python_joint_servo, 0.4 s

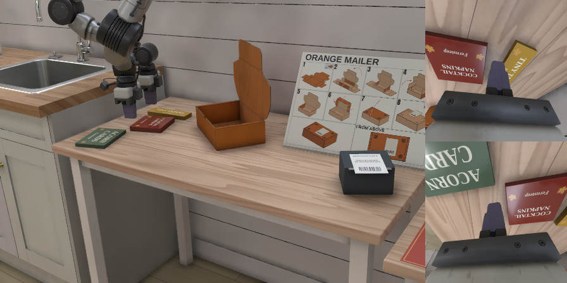R joints -38 -5 -56 82 -36 -68 116, -65 95 851, 0 0 -100, 78 63 0, 0. L joints -36 28 -35 110 -2 -65 -7, 62 197 849, 0 0 -100, 78 63 0, 0. Torso joints 617. Base. Camera -692 -1498 1395, 48 80 -36, 85 -53 -6
right.servo_j([-0.659, -0.087, -0.984, 1.438, -0.636, -1.179, 2.017])
right.gripper.move(0.000)
left.servo_j([-0.632, 0.491, -0.611, 1.917, -0.033, -1.139, -0.117])
left.gripper.move(0.000)
torso.move(0.617)
base.move(0.000, 0.000, 0.000)

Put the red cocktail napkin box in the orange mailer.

right.servo_j([-0.647, -0.095, -0.975, 1.393, -0.635, -1.144, 2.037])
left.servo_j([-0.618, 0.482, -0.618, 1.873, -0.035, -1.109, -0.124])
